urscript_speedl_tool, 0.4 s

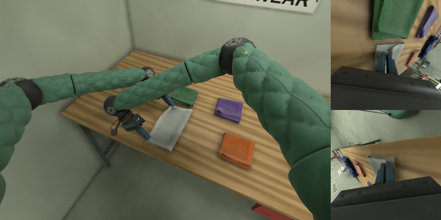R -84 656 408, 63 72 -29, -66 69 31, 3. L 36 657 620, 63 72 -29, 66 -69 -30, 5. Base. Head 0 48. Camera 1493, 0 75 66, 100 0 0

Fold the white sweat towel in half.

speedl(in_tool([0.000, 0.001, 0.002, 0.00, 0.00, 0.00]), a=5) # right
rq_move(254) # right
speedl(in_tool([-0.002, 0.000, 0.001, -0.01, 0.01, 0.00]), a=5) # left
rq_move(239) # left
set_base([0.000, 0.000, 0.000])
set_head([0.00, 0.00])
